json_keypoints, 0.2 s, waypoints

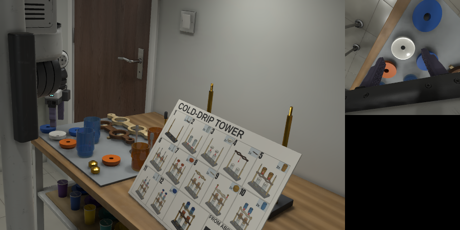R 596 385 81, 1 0 -100, 82 58 0, 75. Base. Camera -218 -710 548, 77 56 -30, 60 -79 8
{"arm": {"points": [595.4, 386.0, 200.8, 557.4, 358.1, 80.7, 634.7, 412.8, 80.9]}, "base": [0.0, 0.0, 0.000]}

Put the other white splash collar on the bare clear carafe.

{"arm": {"points": [596.4, 386.4, 186.8, 558.4, 358.5, 66.7, 635.8, 413.2, 66.9]}}
